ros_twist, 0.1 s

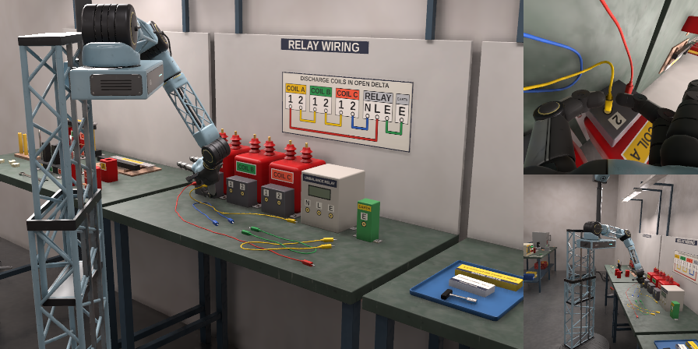R 246 691 62, -27 68 -68, -53 48 70, 16, tips 0 -21 158, 30 125 157, 0 18 160, -30 125 157. Base. Camera 459 -1898 763, 1 97 -24, 100 -1 0

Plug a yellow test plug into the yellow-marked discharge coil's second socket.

twist: {linear: {x: -0.019, y: -0.007, z: -0.004}, angular: {x: 0.05, y: -0.05, z: -0.09}}
gripper: {position: 0.014}
thumb: {thumb_x: 0.000, thumb_y: 0.000, thumb_z: 0.000}
index: {index_x: 0.000, index_y: 0.000, index_z: 0.000}
middle: {middle_x: 0.000, middle_y: 0.000, middle_z: 0.000}
ring: {ring_x: 0.000, ring_y: 0.000, ring_z: 0.000}
cmd_vel: {linear: {x: 0.000, y: 0.000}, angular: {z: 0.00}}
